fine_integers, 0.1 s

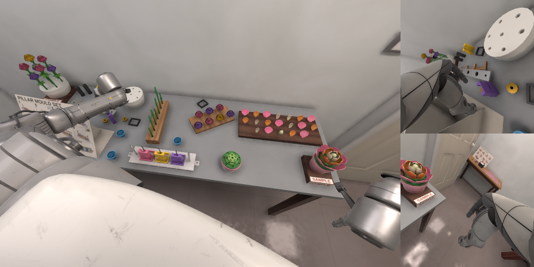R 384 -350 201, 0 0 -100, 50 -87 0, 36, tips 13 15 134, 16 86 136, 7 47 80, -11 43 71. L 417 776 134, -40 18 -90, -43 -90 1, 39, tips 12 -13 134, 16 -89 136, 7 -47 80, -11 -43 71. Base. Head 28 56. Camera 117 35 784, 50 26 -83, 47 -88 0
38363,-34991,20080,30313,8143,-6,3559,1275,1497,13386,1614,8620,13568,709,4732,8011,-1093,4331,7129,41742,77623,13360,-29045,6622,6678,3917,1240,-1273,13368,1641,-8900,13570,671,-4720,8019,-1068,-4329,7128,0,0,0,4866,9729

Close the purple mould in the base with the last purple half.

38375,-34983,20075,30329,8145,-4,3559,1234,1444,13387,1615,8708,13564,710,4733,8021,-1070,4306,7089,42451,79413,11038,-28309,7192,7454,3911,1292,-1277,13373,1643,-8911,13570,673,-4730,7981,-1067,-4328,7135,5,-21,-3,4864,9730
